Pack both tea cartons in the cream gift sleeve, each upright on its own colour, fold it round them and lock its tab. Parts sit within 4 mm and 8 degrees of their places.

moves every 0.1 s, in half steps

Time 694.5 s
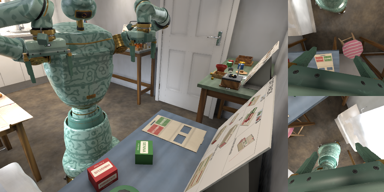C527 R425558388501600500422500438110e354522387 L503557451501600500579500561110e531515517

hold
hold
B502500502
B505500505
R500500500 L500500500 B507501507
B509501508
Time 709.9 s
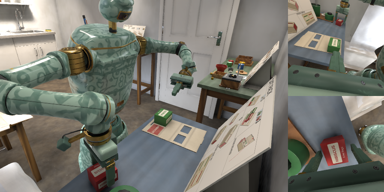C527 R475613334500600500436500577084e404553347 L541595434450537422416500554000e568561549

hold
R498502501
hold
hold
R501498502500500500470
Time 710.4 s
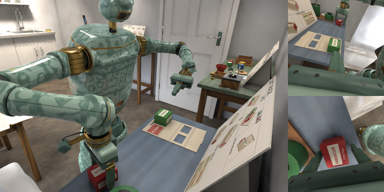C527 R475614334500600500436500577084e404553347 L541595434450537422416500554000e568561549

hold
hold
hold
R500496500
R500486500500500500497
R501474502500498500497
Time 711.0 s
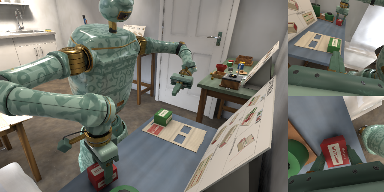C527 R475613334500600500436500577057e404553347 L541595434450537422416500554000e568561549

R507454512
R516438524500496500500
R529438544500492500500
R543450562500490500500
R554472577500488500500
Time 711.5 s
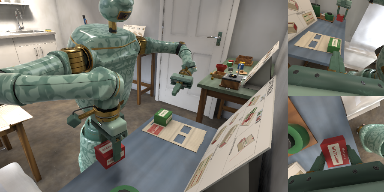C527 R481599343500600499432500573057e409550345 L541595434450537422416500554000e568561549

R557488585502488499500e565488489
R558496589503488501500e572488490
R561500590500490500500 Le499504498
R562500591500490500500
R561500590502488499500
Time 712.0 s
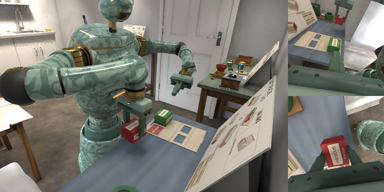C527 R498597367499600499424500565057e431548343 L541595434450537422416500554000e568562549

R561500590501488497500
R560500588501488497500
R559504586502488499500
R554508577502490499500
R540508559502492499500
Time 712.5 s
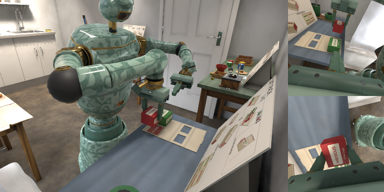C527 R513598389499600500418500557057e457548348 L541595434450537422416500554000e568562549

R524506538
R511504517
hold
hold
hold
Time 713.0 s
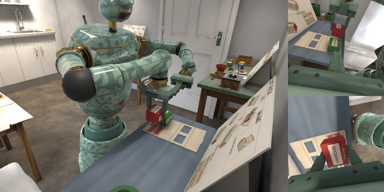C527 R518599396500600500416500555057e462549350 L541595434450537422416500554000e568562549

R500506500
R500516500
R500530500
R500542500499498498500
R500546500
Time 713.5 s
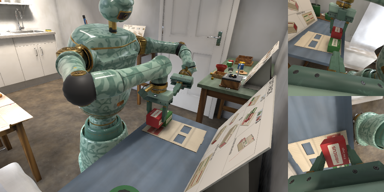C527 R518606395500600500416500554057e462553350 L541595435450537422416500554000e568562549

R498542501500500500500
R498528501
R500514500
R498506501
hold
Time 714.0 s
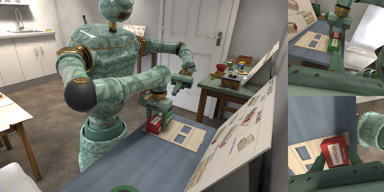C527 R518613395500600500416500554057e462557350 L541595434450537422416500554000e568562549

hold
R500498500500500500519
hold
hold
hold
R498496501
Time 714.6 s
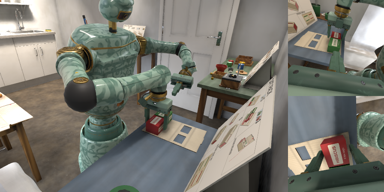C527 R518613395500600500416500554076e462557350 L541595434450537422416500554000e568562549

R498488501 L497498497
R500476500 L496500495
R504462500500494500500 L492500492
R508452499500486500500 L489502489
R518458497500470500500 L488502486
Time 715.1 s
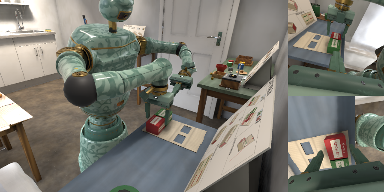C527 R519605395500600500413500550076e462552350 L539595433450537422416500554000e569562547

R529472492500456500500 L486504482
R537484491500444500500 L484504476
R540492492500438500500 L480504473
R542496491500434500500 L477506471
R541498490500434500500 L476506469500500500500
